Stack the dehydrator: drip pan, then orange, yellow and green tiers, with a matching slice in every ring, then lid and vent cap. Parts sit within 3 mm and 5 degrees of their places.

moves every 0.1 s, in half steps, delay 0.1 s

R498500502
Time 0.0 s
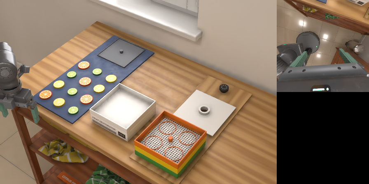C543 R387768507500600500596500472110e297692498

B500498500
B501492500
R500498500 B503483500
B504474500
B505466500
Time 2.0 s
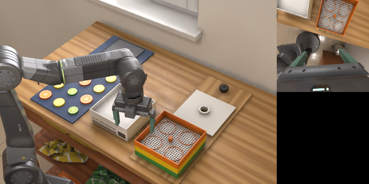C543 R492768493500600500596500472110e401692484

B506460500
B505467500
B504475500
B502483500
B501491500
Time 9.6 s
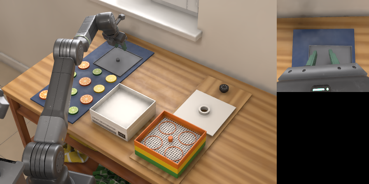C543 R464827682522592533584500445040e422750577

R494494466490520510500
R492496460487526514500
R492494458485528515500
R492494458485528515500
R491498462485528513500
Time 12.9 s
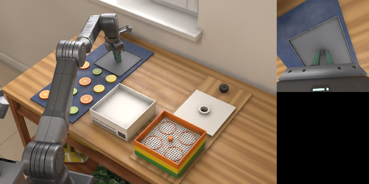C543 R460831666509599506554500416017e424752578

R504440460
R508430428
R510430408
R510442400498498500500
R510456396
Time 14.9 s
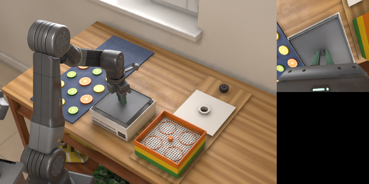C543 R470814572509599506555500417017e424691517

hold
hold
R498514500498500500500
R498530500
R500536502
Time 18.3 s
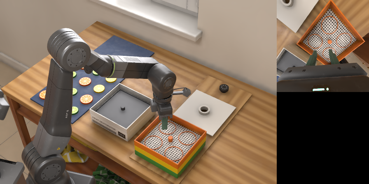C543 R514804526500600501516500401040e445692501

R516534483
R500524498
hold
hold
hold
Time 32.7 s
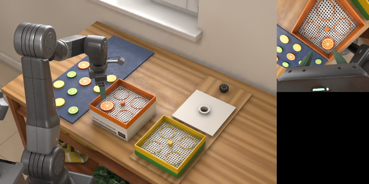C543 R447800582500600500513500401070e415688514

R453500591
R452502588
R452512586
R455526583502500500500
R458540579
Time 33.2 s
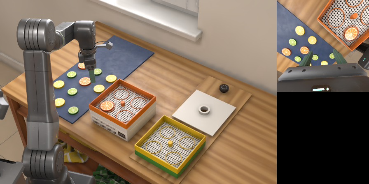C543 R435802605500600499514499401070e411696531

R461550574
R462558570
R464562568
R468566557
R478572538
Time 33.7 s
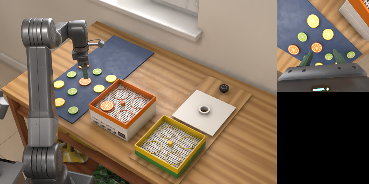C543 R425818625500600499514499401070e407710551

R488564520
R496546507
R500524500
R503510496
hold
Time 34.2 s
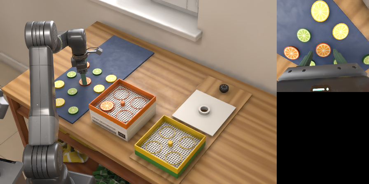C543 R422831629500600500514500401070e406716557

hold
hold
hold
R498504498
R499512496
R501514496
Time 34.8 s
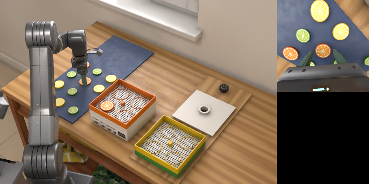C543 R422833629500600500514500401070e406717558

R501512496
R500506498
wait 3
R500498498500500500482
hold
hold
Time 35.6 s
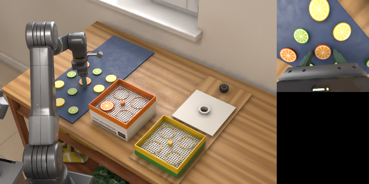C543 R422834629500600500514500401070e406718558

hold
hold
hold
R500488498
R500470498
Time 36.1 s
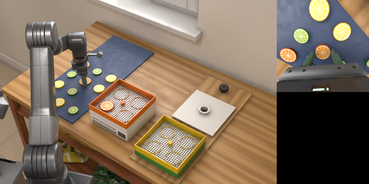C543 R422834629500600500514500401054e406717558

R508444491
R518418481
R533410468
R548416454
R559424449
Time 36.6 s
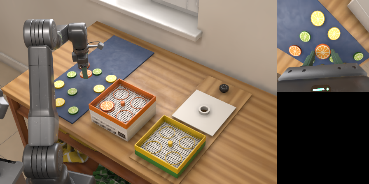C543 R428816624500600500514500401054e410706546

R562428445
R565438441500500500500
R568454436
R572472433
R577488430
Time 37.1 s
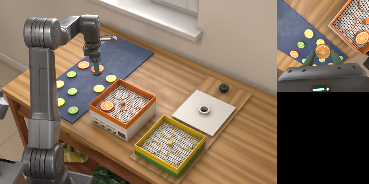C543 R445800608500600501514501401054e417696531

R580498426
R580502426
R567524438
R548558454
R525574474
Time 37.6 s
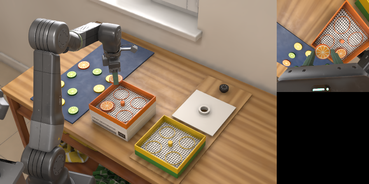C543 R466803590500600501514501401054e425695525

R510566490
R501546496
R498524498
R498508498
R498502500
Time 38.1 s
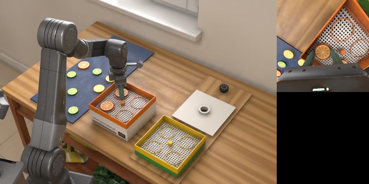C543 R468817588500600500514500401054e427698530

hold
hold
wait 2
R498496498
hold
R496498497
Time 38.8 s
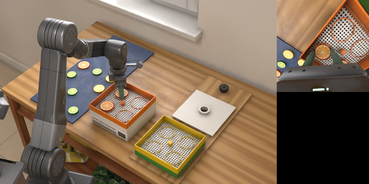C543 R468817588500600500514500401054e427698530

hold
hold
hold
R498500498500500500516
hold
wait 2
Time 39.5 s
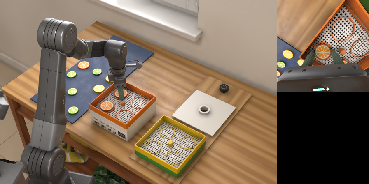C543 R467817588500600500514500401070e427698530

hold
hold
R500488500
R500470500
R495446505
R485426515
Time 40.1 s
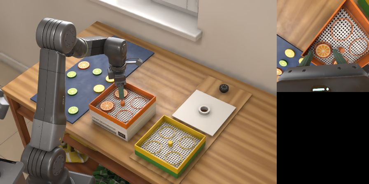C543 R467809589500600500514500401070e426696527

R470432537
R455462562
R443488580
R438498586
R438502586
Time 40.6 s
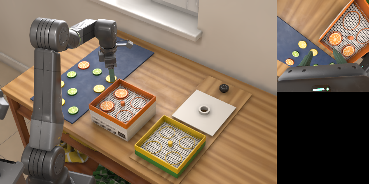C543 R455801606500600500514500401070e420698533

R439508584
R441516582
R441522580
R442528578
R444536579
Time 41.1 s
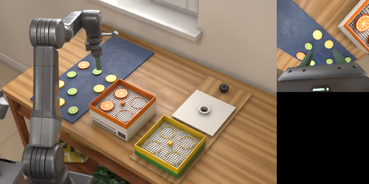C543 R439807629500600500514499401070e414709549

R446540579
R446540577
R444538577
R444538577
R452546568
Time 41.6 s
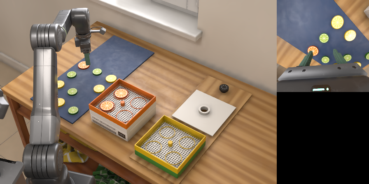C543 R422819654500600500514499401070e407727566

R463558552
R478558530
R492544511
R500526500
hold
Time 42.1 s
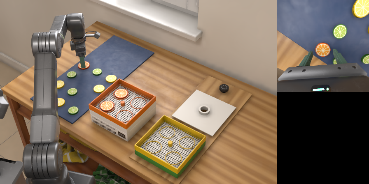C543 R418831660500600500514500401070e404740574

hold
hold
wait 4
R503504496
R503512496
R501516496
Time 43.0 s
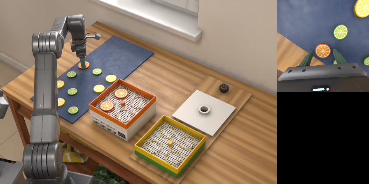C543 R418833659500600500514500401070e404740574

R500512498
R500506498
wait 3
R500498498500500500482
hold
hold
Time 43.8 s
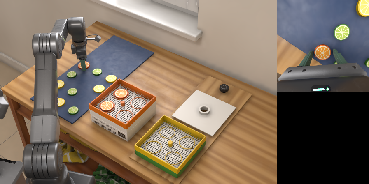C543 R418835659500600500514500401070e404741574

hold
hold
hold
R500488498
R500470498
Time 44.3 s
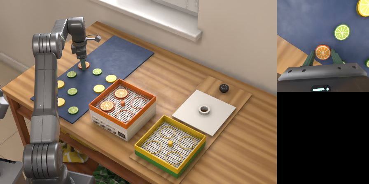C543 R418834659500600500514500401054e404741574

R508446489
R520426473
R536422454
R551438437
R560452426
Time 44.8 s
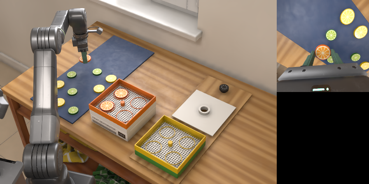C543 R425817651500600500514500401054e408726565

R560454424
R562454425
R562456423
R560456422
R560458422
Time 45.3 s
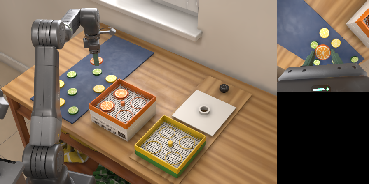C543 R444804628500600500514500401054e415709549

R563464421
R563476421
R565486419
R565494417
R565496417
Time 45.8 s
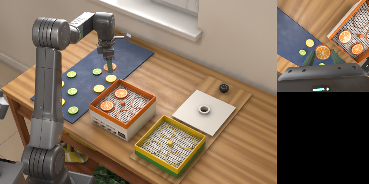C543 R461800606500600500514500401054e422699534

R565498417
R565498417
R565498417
R563500417500502500500
R563504417
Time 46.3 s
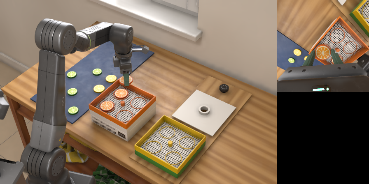C543 R479800583500600501513501401054e429694522

R555524429
R538558451
R520572473
R506562489
R498542498
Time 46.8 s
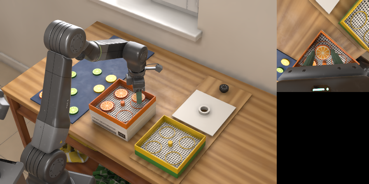C543 R487815574500600500513500401054e436696523

R498524500
R498510498
hold
hold
hold
hold
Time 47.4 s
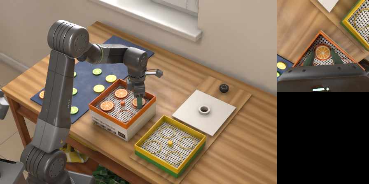C543 R487817574500600500513500401054e437697525

hold
R496498499
hold
R496498499
hold
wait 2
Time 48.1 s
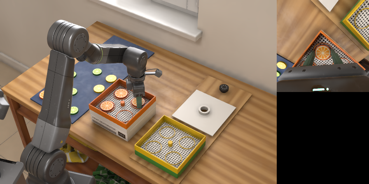C543 R486817574500600500513500401054e436697525

R498498498500500500516
hold
hold
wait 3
R498488500
R498470500
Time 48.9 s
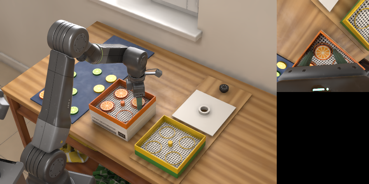C543 R487816574500600500513500401070e436697525

R489448502
R473426505
R446432514
R420464523
R402490530
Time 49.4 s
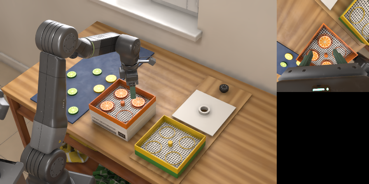C543 R476802577500600500513500401070e427692518

R398496531
R396498528
R396500528
R398500531
R398498531
